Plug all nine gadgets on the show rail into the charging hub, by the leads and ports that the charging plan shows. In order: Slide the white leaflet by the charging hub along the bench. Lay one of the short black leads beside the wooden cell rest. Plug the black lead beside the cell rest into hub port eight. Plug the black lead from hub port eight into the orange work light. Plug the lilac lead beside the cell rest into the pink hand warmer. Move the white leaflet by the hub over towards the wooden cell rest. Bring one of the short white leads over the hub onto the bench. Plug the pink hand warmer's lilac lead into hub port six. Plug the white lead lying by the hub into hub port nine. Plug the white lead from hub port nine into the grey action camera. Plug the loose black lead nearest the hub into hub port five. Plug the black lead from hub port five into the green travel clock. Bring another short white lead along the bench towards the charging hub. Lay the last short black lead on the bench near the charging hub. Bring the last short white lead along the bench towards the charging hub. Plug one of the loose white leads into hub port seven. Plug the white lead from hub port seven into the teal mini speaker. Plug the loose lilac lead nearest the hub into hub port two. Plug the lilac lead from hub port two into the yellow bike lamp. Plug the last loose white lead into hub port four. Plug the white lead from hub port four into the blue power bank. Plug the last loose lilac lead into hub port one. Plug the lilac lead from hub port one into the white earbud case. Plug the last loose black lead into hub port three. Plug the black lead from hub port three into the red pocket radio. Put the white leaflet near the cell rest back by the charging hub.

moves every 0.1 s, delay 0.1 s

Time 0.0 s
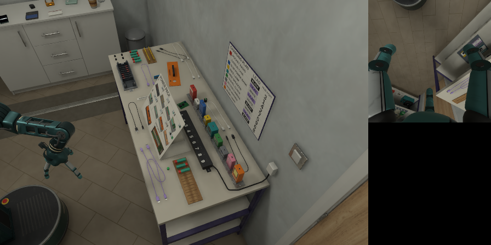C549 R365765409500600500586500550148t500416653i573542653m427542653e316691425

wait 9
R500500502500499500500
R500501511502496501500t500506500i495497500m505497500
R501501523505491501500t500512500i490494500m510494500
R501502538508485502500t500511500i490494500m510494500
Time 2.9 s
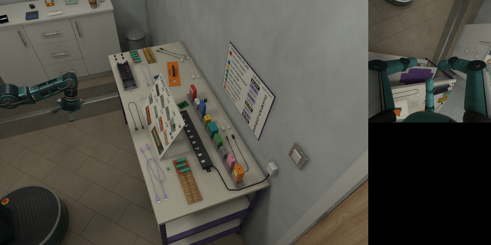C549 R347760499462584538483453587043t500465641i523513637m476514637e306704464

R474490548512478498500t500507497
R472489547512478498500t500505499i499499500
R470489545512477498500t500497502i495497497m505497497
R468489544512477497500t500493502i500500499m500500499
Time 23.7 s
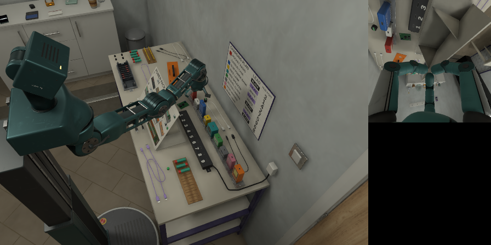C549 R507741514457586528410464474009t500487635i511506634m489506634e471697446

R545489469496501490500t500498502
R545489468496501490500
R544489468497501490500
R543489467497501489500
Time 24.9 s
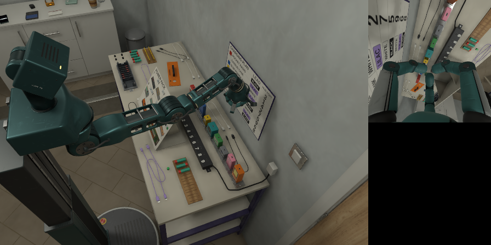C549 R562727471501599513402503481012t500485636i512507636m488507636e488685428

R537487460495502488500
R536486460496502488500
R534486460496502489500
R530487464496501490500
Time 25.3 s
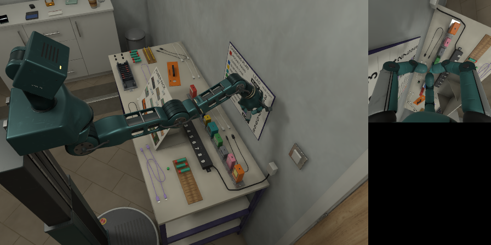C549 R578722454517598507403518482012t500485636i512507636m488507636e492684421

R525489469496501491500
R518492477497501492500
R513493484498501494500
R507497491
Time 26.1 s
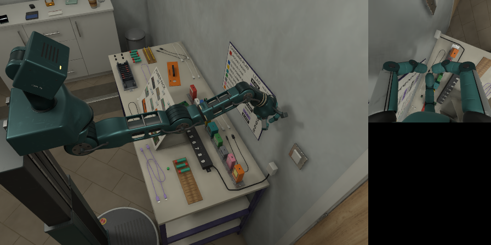C549 R591716438532595500407532482012t500485636i512507636m488507636e495682414

hold
R499501500
R499503500e500505500
R500507500e500507500
R500511500e500510500
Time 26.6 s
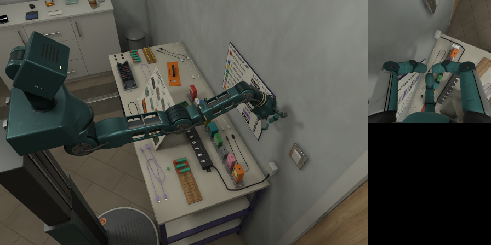C549 R590717438533595500407532482012t500485636i512507636m488507636e495683414

R500514500e500514500
R500517500e500518500
R500521500e500521500
R500523500e500523500
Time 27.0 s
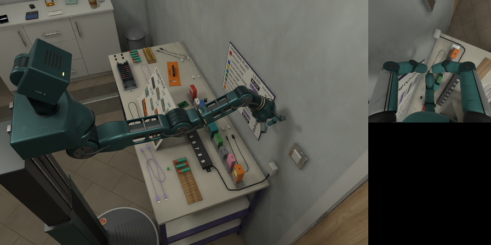C549 R591723438532595500407532482012t500485636i512507636m488507636e495689414

R500526500e500525500
R500528500e499527500
R500526500e500526500
R500525500e500524500
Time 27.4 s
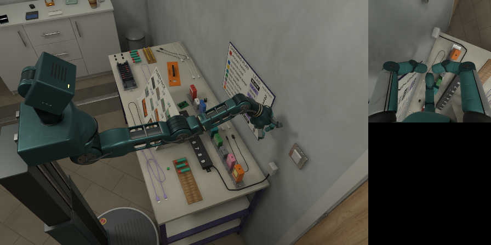C549 R591733438532595500407532482012t500485636i512507636m488507636e494699414

R500522500e500522500
R500522500e500522500
R500523500e500524500
R500525500e500525500
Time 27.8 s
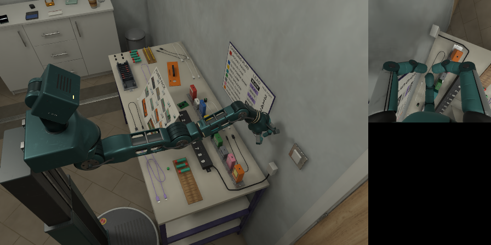C549 R591743438532595500407532482012t500485636i512507636m488507636e494709414

R500524500e500524500
R500523500e500524500
R500523500e500524500
R500522500e500523500
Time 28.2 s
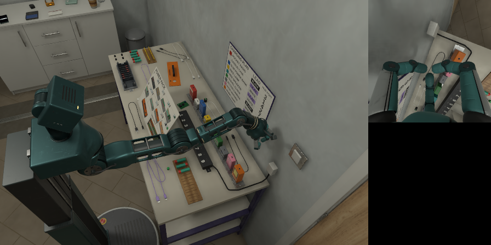C549 R591753438532595500407532482012t500485636i512507636m488507636e494719414

R500523500e500523500
R500523500e500524500
R500525500e500525500
R500525500e500525500
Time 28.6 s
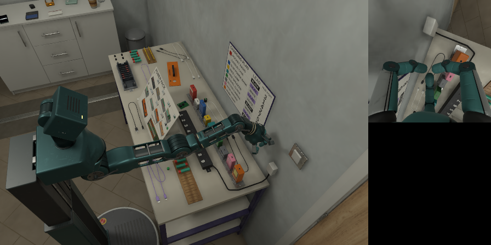C549 R591763438533595500407532482012t500485636i512507636m488507636e494729414

R500524500e500524500
R500523500e500524500
R500523500e500524500
R500523500e500524500
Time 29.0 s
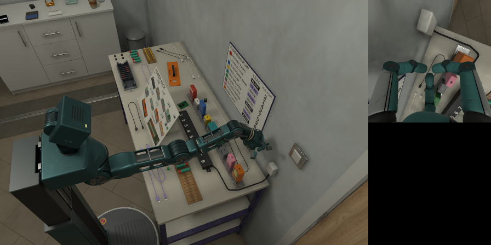C549 R591773438532595500407532482012t500485636i512507636m488507636e494739414

R500523500e500523500
R500524500e500524500
R500525500e500525500
R500524500e500525500
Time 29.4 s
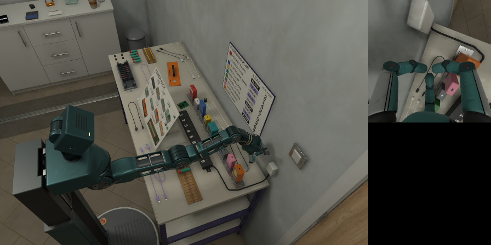C549 R591783438532595500407532482012t500485636i512507636m488507636e494749414

R500523500e500524500
R500523500e500524500
R500523500e500523500
R500523500e500523500
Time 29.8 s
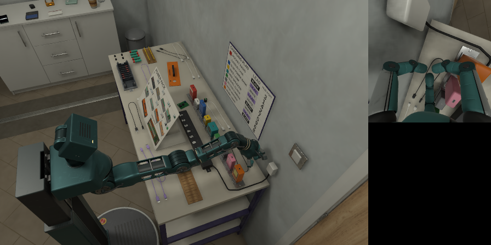C549 R591793438533595500407532482012t500485636i512507636m488507636e494759414

R500523500e500524500
R500522500e500523500
R500519500e500521500
R500515500e500517500
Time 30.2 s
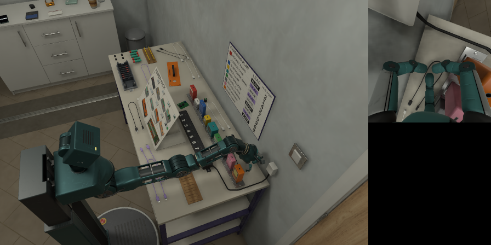C549 R591803438533595500407532482012t500485636i512507636m488507636e494769414

R499511500
R500507500e499507500
R500504500
hold
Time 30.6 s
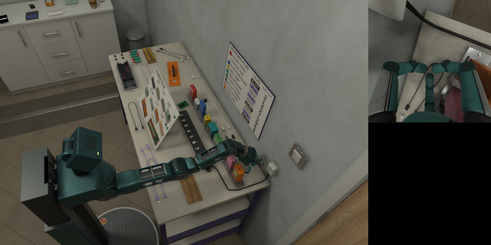C549 R591807438533595500407532482012t500485636i512507636m488507636e495774414

hold
hold
Ri493496501
Ri500500504
Ri502501505
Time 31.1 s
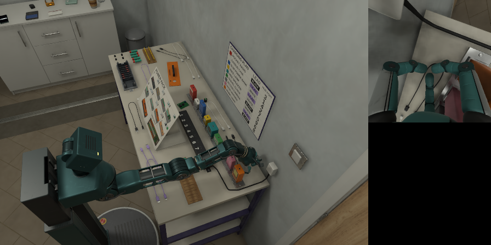C549 R591808438532595500407532482010t500485637i510506637m488507636e495774414

Ri506503506
Ri505503506
Ri504503505
Ri504503505
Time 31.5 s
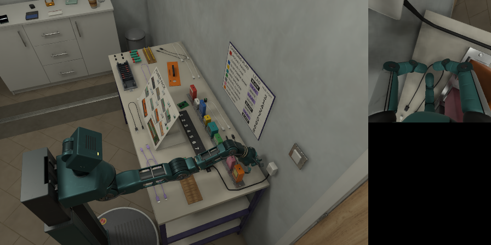C549 R591808438532595500407532482015t500485637i515509645m488507636e495774414

Ri505503505
Ri505503505
Ri505503504
Ri504502503
hold
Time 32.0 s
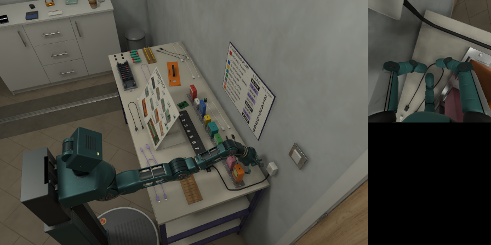C549 R591808438532595500407532482020t500485637i522513651m488507636e495774414

R500501500
R500506500
R501512501500500501500
R501515501
R501514501500500501500
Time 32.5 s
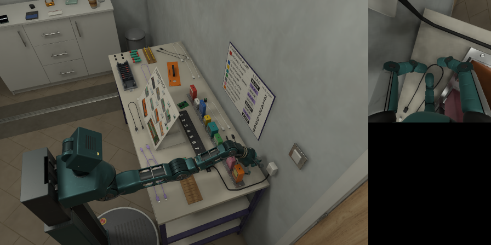C549 R591811438532595500407531482021t500485637i523514652m488507636e495775414

R500512501
R500508501
R499505503
R498504507500500499500
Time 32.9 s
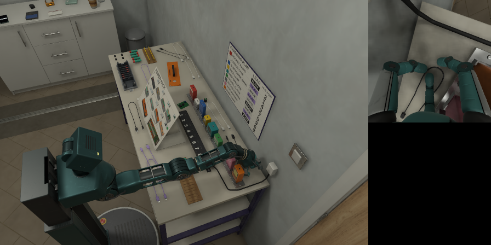C549 R591815439531595500406531482021t500485637i523513652m488507636e495774414

R498504510i501501501
R498504510
R498503511501500499500i502501502
R497504511i503501502
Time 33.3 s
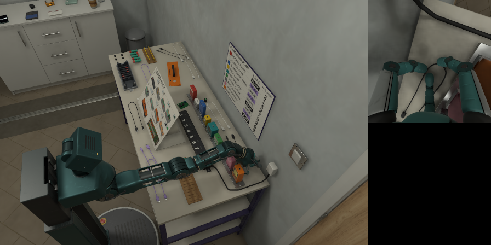C549 R590815442532595499407532482021t500485637i523513652m488507636e494775416

R497504511501500498500
R498505512501500498500
R498505512500500498500i500500501
R498505511500500498500i498499500
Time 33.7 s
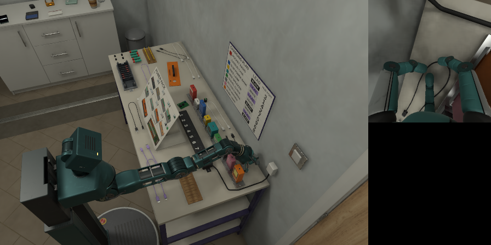C549 R589815445536593500408535482022t500485637i525515653m488507636e492778418

R499504506i497498499
R500502501i496498498
R499496498i497498498
R498489497i498499498
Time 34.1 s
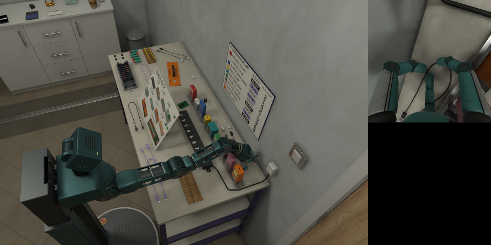C549 R589815448537593500409537482020t500485637i523513652m488507636e492780420

R497483498i501500500
R496483498i502501501
R498489499
Ri502501501
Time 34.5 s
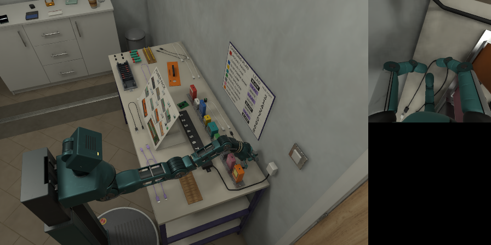C549 R588809447537593500409537482020t500485637i522513651m488507636e492780419

hold
R500500500
R499500501
R499503504
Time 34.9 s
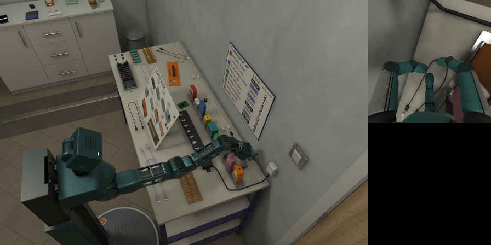C549 R588808447537593500409537482021t500485637i523514652m488507636e492780419

R499507508
R499509511
R499509511
R499509511
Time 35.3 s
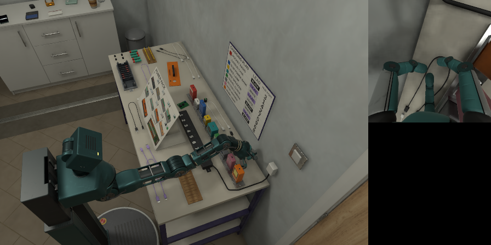C549 R587811450537593500409536482021t500485637i523514652m488507636e491780421

R499508509
R499508506
R500507502500500499500
R503504502500500497500
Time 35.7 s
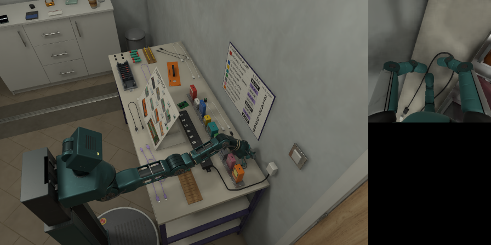C549 R587815454537593500409537482021t500485637i523514652m488507636e490779423

R506502503500500494500
R508502504500500493500
R509502504500500492500i501501501
R509502505501500492500
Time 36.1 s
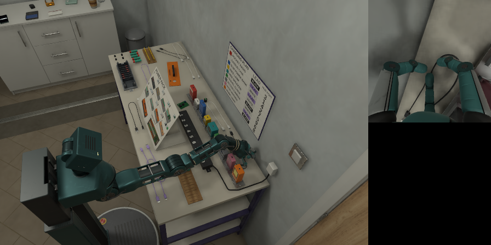C549 R590815455545590500412544482020t500485637i523513652m488507636e490781423

R508502505501500491500i502501502
R508503505500500490500i503502502
R507503505500500491500
R503502502500500494500
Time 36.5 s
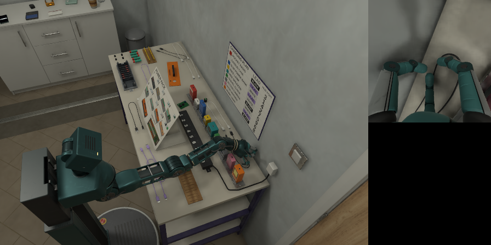C549 R593814457556583500418555482021t500485637i524514653m488507636e488785424

R499500499
R497495498i501501500
R496488498i501500499
R497482498i499499499
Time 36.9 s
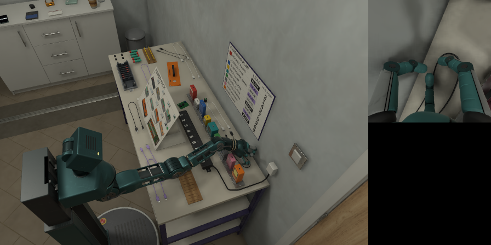C549 R593813457559581500420558482022t500485637i525515654m488507636e487789424

R497483499
R498489499
hold
hold
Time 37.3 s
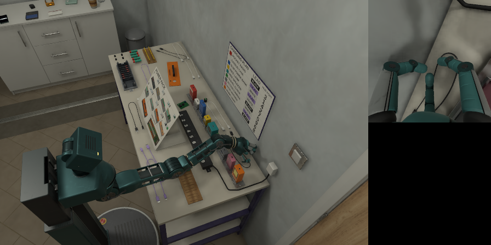C549 R592808456559581500420558483021t500485637i524514653m488507636e487789424

hold
R497490502t500498500i509505492m498501500
R494479505499500499500i504503485
R490465509499500498500i503502485
R487459512499499498500i496498491
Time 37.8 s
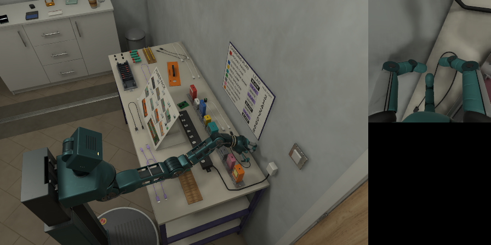C549 R591804457559580500421558482026t500484637i528516646m486508636e487788425

R486459516501497501500i493496497
R489470516503495504500i491495499
R498497501505498508500i489494500
R507524482504501512500t500503498i497498497m505497497
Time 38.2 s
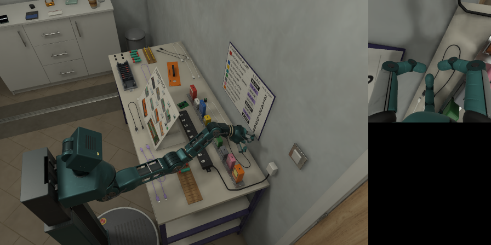C549 R585788463559581503421558480022t500483637i522513637m486508636e487782428

R510538468503504512500t500501500i499499500m500500501
R508536464502505510500t500499500i499500500m500500501
R504531467502505509500t500502499i494496498m503498498
R502522474501505507500t500499500i499499500m499501500
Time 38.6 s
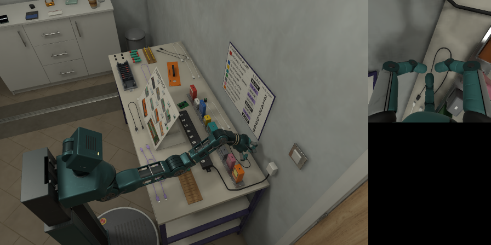C549 R588801453546589505412546486017t500484636i518510636m487507636e490782422

R500517480500504505500i498499501
R500512486500502504500
R500507492500501502500
R500503495500501501500
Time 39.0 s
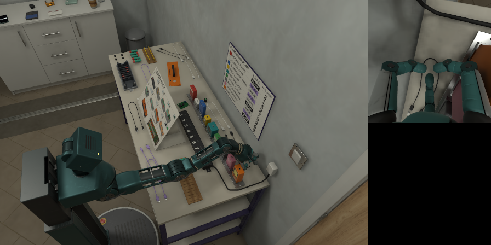C549 R588808444538592504408538491016t500484636i515508636m487508636e492784417

hold
Rm500500501
hold
hold
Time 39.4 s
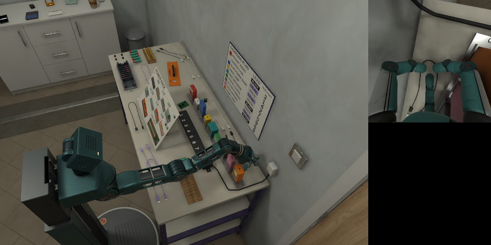C549 R588809443537593503407537492016t500484636i514508637m486508636e492783417

R503510499
R507519499
R509522500
R507517501
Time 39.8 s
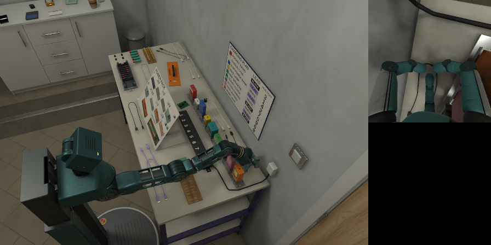C549 R590814442537593503407537492016t500484636i514508637m486508637e492783416

R503515501
R501512501
R501509501
R500510501
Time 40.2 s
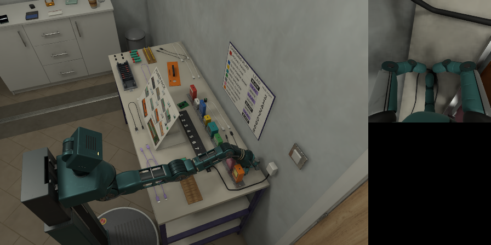C549 R591819443537593503407537492015t500484636i514508636m486508636e493781416

R500510500
Rm499501501
hold
Ri502501502m498501502
Rt500502501i499500502m501500502
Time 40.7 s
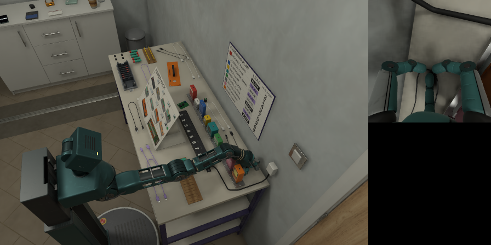C549 R591819443537593503407537492014t500484636i513507635m487507635e493781416

Rt500505500i497498501m503498501
R500510501t500505500
Rt500505500i497498501m503498501
Rt500504500i497498501m503498501
Rt500504500
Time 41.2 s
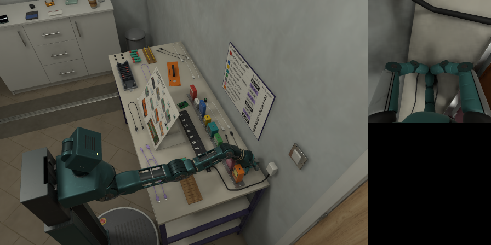C549 R591819443537593503407537492005t500489636i509505635m491505635e493781416

Rt500505500i497498501m503498501
Rt500505500i497498501m503498501
Rt500505500
Rt500506499i496498500m504498500
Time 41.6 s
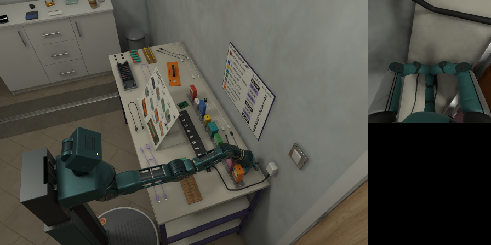C549 R591819443537593503407537492000t500493637i508504636m493504636e493781416

Rt500506499m504497500
R500510500t500502499i495497500m505497500
R500509500t500502498
R500504500m506497499
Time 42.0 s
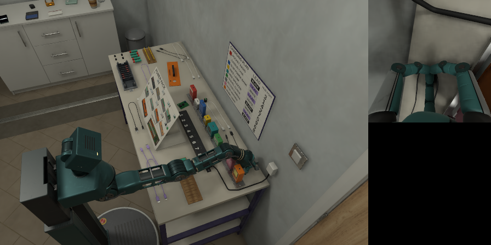C549 R591819443538593503408538492000t500494639i508504637m493504638e493781416

R500497500t500506496i495497496m505497496
R498490500t500513490i487492488m514492488
R496483500t500519484i479488479m521488478
R494479500t500520482i478487476m523487475
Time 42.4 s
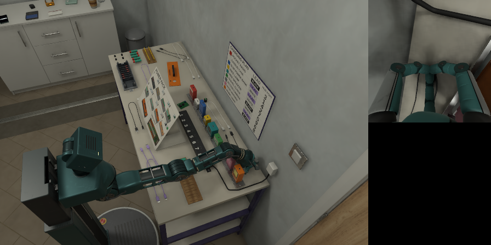C549 R591818443537593503407537492000t500494639i507504638m494504638e493782416

R493475499
R494479499
R497488500
R500495501
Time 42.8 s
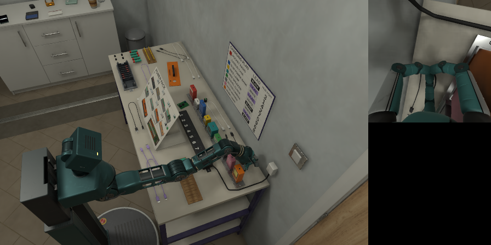C549 R589809442538593503408538492000t500495638i507504637m494504638e492782417

hold
hold
hold
hold
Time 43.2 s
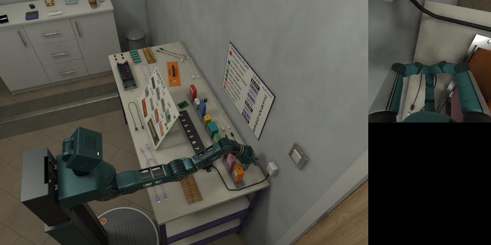C549 R589808443537593503408537492000t500495638i507504637m494504638e492782417

hold
hold
hold
hold
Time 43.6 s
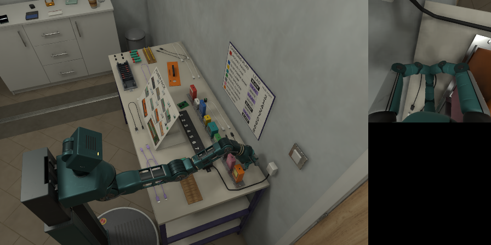C549 R589808443537593503408537492000t500495638i507504637m494504638e492782417

R500498500
R500495500e500496500
R500491500e500492500
R500488500e500488500
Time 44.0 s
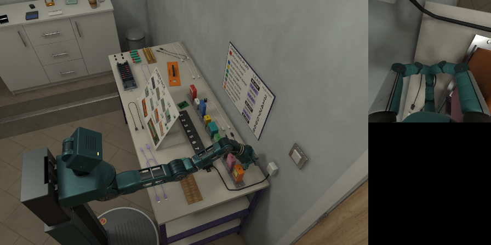C549 R589807443537593503408537492000t500495638i507504637m494504638e492781417

R500485500e500484500
R500481500e500481500
R500478500e500479500
R500475499e500478500
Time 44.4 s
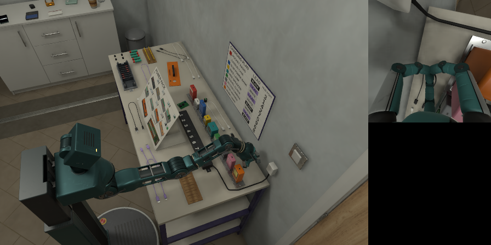C549 R589801443537593503408538492000t500495638i507504637m494504638e493775417

R500477499e500479500
R500481500e500481500
R500484500e500483500
R500484500e500483500
